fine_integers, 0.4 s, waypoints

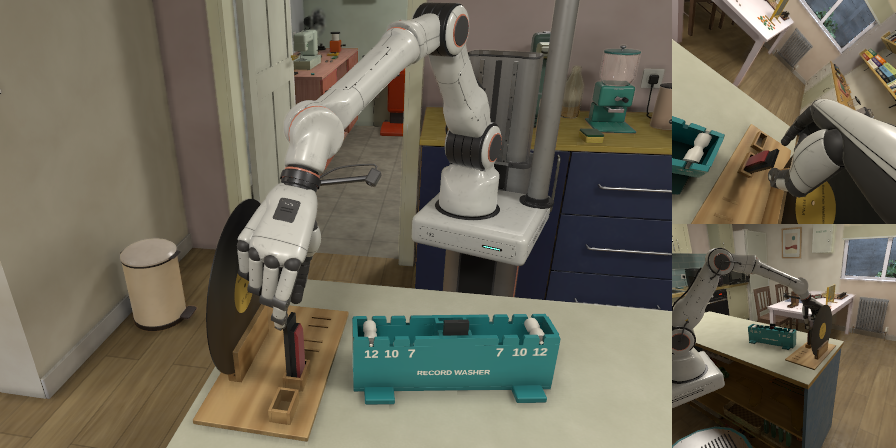R 782 -74 1004, 3 -12 -99, 97 25 0, 31, tips 21 30 176, 21 103 178, 9 62 105, -14 57 94, -30 56 84. Base. Camera 1361 368 1491, -78 -47 -43, -51 86 -2
78191,-7427,100400,18660,24090,-1178,3083,2118,3030,17616,2136,10305,17809,909,6181,10493,-1428,5683,9380,-3016,5550,8428,0,0,0

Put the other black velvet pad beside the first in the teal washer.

78146,-7502,98436,18652,24082,-1177,2861,2118,3230,17616,2136,10005,17809,878,6148,10477,-1439,5725,9378,-2963,5559,8433,8,3,0
